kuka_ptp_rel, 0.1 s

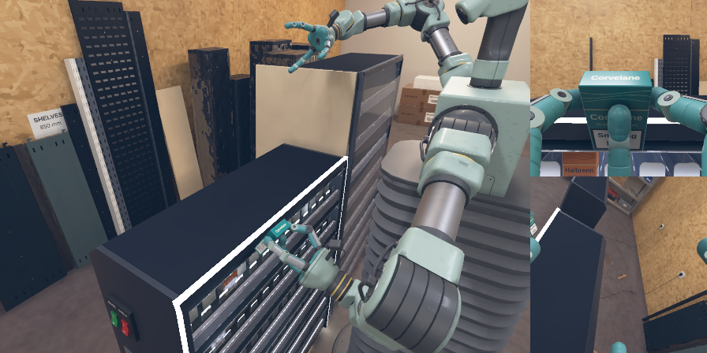R joints 145 36 -140 97 17 44 164, 525 -49 527, 23 93 -29, 97 -21 12, 142, tips 0 -82 147, 71 41 147, -71 41 147. L joints 2 79 -76 123 -60 -111 -66, 341 398 168, 94 -3 35, -20 -86 47, 40, tips 0 36 146, 30 -23 149, 10 6 129. Torso joints 406. Camera 57 902 616, 48 -76 -45, -85 -53 0

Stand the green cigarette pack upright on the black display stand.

L: PTP_REL {A1 -0.02, A2 1.92, A3 0.11, A4 1.49, A5 0.83, A6 0.74, A7 0.19}
L: GRIP(25.4)
